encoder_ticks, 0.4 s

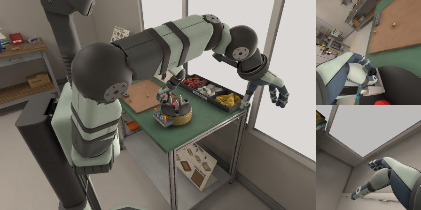R joints 168 24 26 92 45 -36 -29, 524 -250 458, 0 0 -100, 100 0 0, 81, tips 13 -10 103, 18 89 104, 3 89 105, -11 90 102. L joints 120 11 -5 85 44 -57 111, 418 408 108, 0 0 -100, 91 -42 0, 28, tips 12 -19 104, 20 -60 105, 5 -60 106, -8 -34 55. Torso joints 797. Base. Camera 181 -624 762, 16 83 -54, 97 -23 -7
3963,2323,2344,3095,2557,1644,1717,81,13,-10,103,18,89,104,3,89,105,-11,90,102,3411,2177,1989,3020,2547,1403,3307,28,12,-19,104,20,-60,105,5,-60,106,-8,-34,55,797,0,0,2048

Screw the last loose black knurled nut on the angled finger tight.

3963,2323,2344,3096,2557,1644,1717,81,13,-10,103,18,89,104,3,89,105,-11,90,102,3419,2153,1980,3049,2535,1443,3267,18,12,-24,104,20,-55,105,5,-53,106,-8,-34,55,797,0,0,2048
